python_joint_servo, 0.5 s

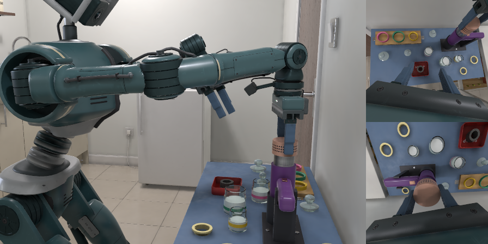R joints 95 10 -86 45 -90 97 -156, 615 -113 197, 0 0 -100, -18 98 0, 56. L joints 84 31 -67 118 -114 98 63, 460 66 244, 49 -14 -86, -28 -96 -1, 63. Torso joints 346. Base. Camera 544 -1045 435, -18 96 -20, 98 18 0
right.servo_j([1.656, 0.181, -1.497, 0.778, -1.574, 1.691, -2.720])
right.gripper.move(0.056)
left.servo_j([1.459, 0.543, -1.164, 2.066, -1.993, 1.718, 1.106])
left.gripper.move(0.063)
torso.move(0.346)
base.move(0.000, 0.000, 0.000)

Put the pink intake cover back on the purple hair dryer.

right.servo_j([1.645, 0.184, -1.500, 0.785, -1.578, 1.680, -2.717])
right.gripper.move(0.047)
